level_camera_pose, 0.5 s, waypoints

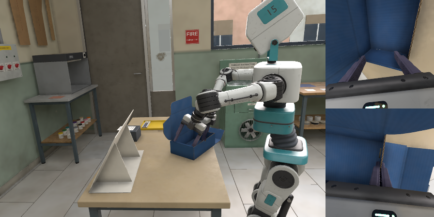R 236 610 1398, -16 98 13, 63 0 78, 3. L 88 557 1222, -42 89 15, 76 44 -48, 95. Base. Camera 1427, -1 27 96, 100 5 0
R559653600484598513563500578003 L522639556458589515576544452095 B500500500

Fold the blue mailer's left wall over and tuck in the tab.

R559654600483598513562500578000 L522639554462590523577544453095 B500500499
